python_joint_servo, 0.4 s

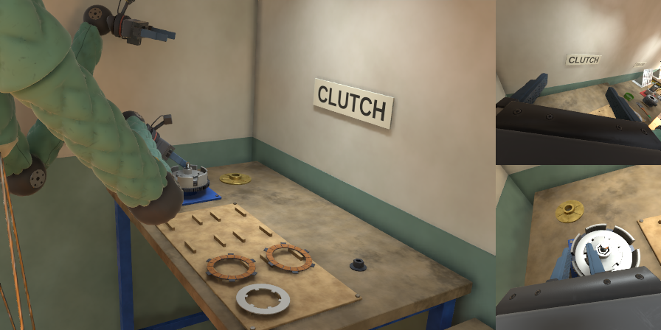R joints 38 -7 -71 78 -17 -88 -102, 742 309 914, 76 -12 -63, -15 -99 2, 29. L joints 19 11 24 125 66 -85 151, 720 351 1298, 74 -65 -18, -66 -75 2, 110. Torso joints 884. Camera -54 -1024 1416, 59 74 -31, 79 -61 4
right.servo_j([0.657, -0.128, -1.243, 1.366, -0.295, -1.535, -1.778])
right.gripper.move(0.029)
left.servo_j([0.334, 0.192, 0.412, 2.178, 1.157, -1.483, 2.635])
left.gripper.move(0.110)
torso.move(0.884)

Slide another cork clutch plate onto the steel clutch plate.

right.servo_j([0.640, -0.066, -1.206, 1.523, -0.301, -1.640, -1.806])
right.gripper.move(0.032)
left.servo_j([0.333, 0.191, 0.411, 2.179, 1.156, -1.483, 2.635])
